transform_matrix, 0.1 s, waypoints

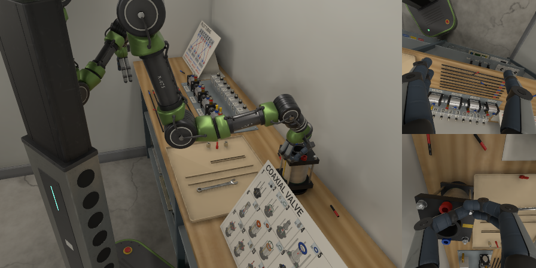R 451 -555 1029, 0 0 -100, -87 50 0, 0, tips 0 -8 129, 12 0 127, -12 13 132. L 414 320 1136, 0 0 -100, 42 91 0, 126, tips 0 75 145, 12 -74 147, -12 -74 147. Base. Camera -518 -900 1780, 65 52 -55, 63 -78 1
right matrix: -0.497 -0.868 -0.005 0.451 -0.868 0.497 -0.004 -0.555 0.006 0.002 -1.000 1.029; gripper: 0.000; thumb: 0.000 -0.008 0.129; index: 0.012 0.000 0.127; middle: -0.012 0.013 0.132
left matrix: -0.906 0.423 0.001 0.414 0.423 0.906 0.000 0.320 -0.001 0.001 -1.000 1.136; gripper: 0.126; thumb: 0.000 0.075 0.145; index: 0.012 -0.074 0.147; middle: -0.012 -0.074 0.147
base: 0.000 0.000 0.000

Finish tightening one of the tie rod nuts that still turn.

right matrix: -0.426 -0.905 -0.005 0.452 -0.905 0.426 -0.003 -0.554 0.005 0.003 -1.000 1.028; thumb: 0.000 -0.008 0.130
left matrix: -0.911 0.411 0.005 0.415 0.411 0.912 0.001 0.319 -0.004 0.003 -1.000 1.136
